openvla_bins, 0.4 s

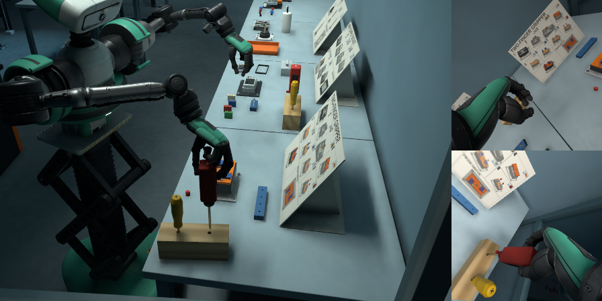R -39 52 1023, -13 96 24, 98 16 -10, 38, tips 11 18 125, 22 70 125, 7 71 126, -10 43 56, -21 37 54. L 53 -291 1534, 0 84 55, -90 -24 37, 11, tips 15 -35 125, 24 -63 126, 7 -58 125, -10 -41 61, -21 -39 55. Base. Camera 883, 0 -83 -55

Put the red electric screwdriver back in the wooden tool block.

129 133 131 128 127 130 59 128 128 128 128 128 128 128 128 128 128 128 128 128 128 128 128 128 128 128 128 128 28 128 128 128 128 128 128 128 128 128 128 128 128 128 128 128 128 128 128
